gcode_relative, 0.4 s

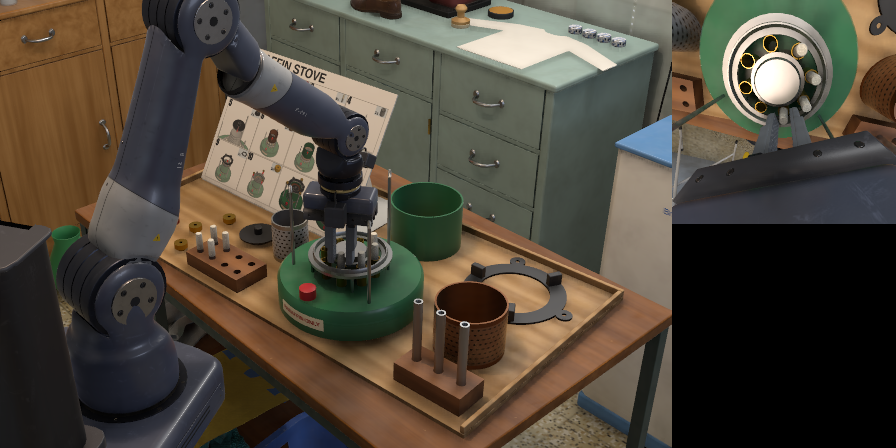R 410 -200 127, 0 1 -100, 9 -100 -1, 19. Base. Camera -803 -616 946, 81 28 -51, 32 -95 -2

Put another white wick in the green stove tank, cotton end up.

G91 G1 X8.3 Y4.0 Z28.2 A0.0 B0.1 C-0.5 S19.4
